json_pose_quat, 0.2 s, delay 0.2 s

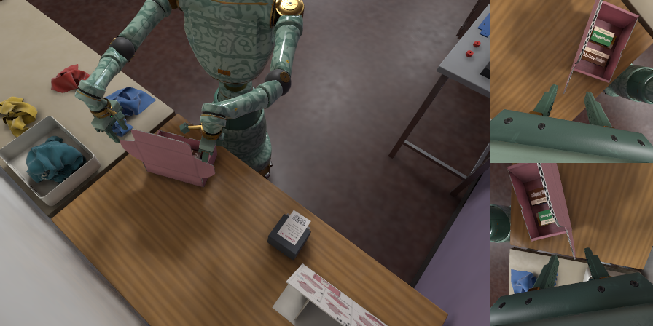R 624 -237 266, 0 17 -99, 100 -2 0, 50. L 617 98 279, 6 -18 -98, -99 -11 -4, 52. Base. Camera 1210 416 1334, -48 -15 -86, -29 96 0
{"right": {"position": [0.624, -0.237, 0.266], "rotation": [0.061, -0.710, -0.699, -0.060], "gripper": 0.050}, "left": {"position": [0.617, 0.098, 0.279], "rotation": [0.048, 0.739, -0.667, 0.082], "gripper": 0.052}, "base": [0.000, 0.000, 0.000]}

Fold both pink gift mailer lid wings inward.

{"left": {"position": [0.625, 0.097, 0.267], "rotation": [0.059, 0.697, -0.712, 0.062]}, "base": [0.000, 0.000, 0.001]}
